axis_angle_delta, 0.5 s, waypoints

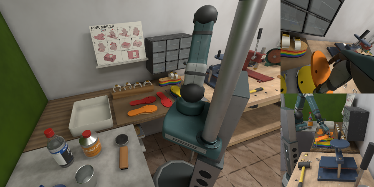R 153 -485 1055, 18 -2 -98, -10 -99 0, 55, tips 15 -1 126, 15 93 127, 6 45 63. Base. Camera -36 608 1581, 47 -70 -54, -85 -52 -6

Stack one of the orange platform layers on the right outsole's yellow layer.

position: 0.9 -0.2 -6.4; rotation: -0.08 -0.63 -0.77 1.7; gripper: 4.0; thumb: 0.0 0.6 0.1; index: 0.0 -0.6 0.1; middle: 0.0 -0.1 0.1
base: 0.0 0.0 0.0
